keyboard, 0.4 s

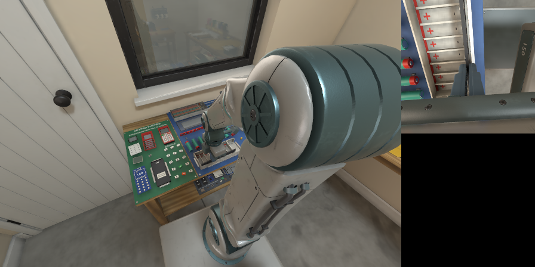R 56 540 366, 5 100 2, 43 -1 -90, 3. Base. Camera 586, 0 72 69, 100 0 0

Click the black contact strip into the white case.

> a2 f3 s1 j1 x3
